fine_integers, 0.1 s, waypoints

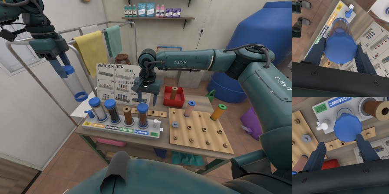R 448 -102 224, -1 0 -100, 49 87 0, 62. L 541 217 378, 0 0 -100, 100 1 0, 57. Base. Head -13 42. Camera 111 -19 565, 72 -16 -67, -22 -98 0
44751,-10221,22368,-7949,-30262,-4,6220,54091,21702,37765,22045,22354,-33,5698,0,0,0,-2238,7328

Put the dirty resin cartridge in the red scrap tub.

47138,-1333,22315,-7946,-30349,-207,6220,54062,21670,37850,22052,22370,14,4722,-24,-60,-5,-2271,7328
